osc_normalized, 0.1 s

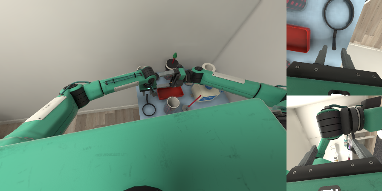R 433 -167 320, 0 100 0, 0 0 -100, 97. L 482 -113 114, 0 1 -100, 0 100 1, 38. Base. Camera 118 -15 801, 45 -9 -89, -19 -98 0

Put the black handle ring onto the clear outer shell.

[0.000, 0.000, 0.000, 0.000, 0.000, 0.000, -0.99, -0.002, -0.002, -0.065, 0.000, 0.000, 0.000, 0.30, 0.000, 0.000, 0.000]
